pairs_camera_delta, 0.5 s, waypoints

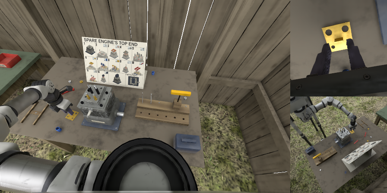R -446 91 737, 0 58 81, 94 27 -20, 30. Base. Head 0 54. Camera 694, 0 -59 -81

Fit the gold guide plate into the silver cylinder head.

position x=+0 y=+19 z=+23 rotation rx=+0.0 ry=+0.0 rz=+0.1 | base forward=+0 left=+0 turn_left=+0.0
